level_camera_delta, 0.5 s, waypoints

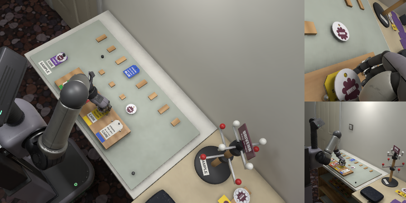R -97 1252 537, -3 100 -4, 91 1 -42, 34, tips 12 7 104, 13 71 105, 5 37 60, -8 34 54. Base. Camera 1314, 10 90 42, 99 -11 0

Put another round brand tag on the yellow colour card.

R502515497500500501497t500501500i499499500m500500500r500500501 B500500500
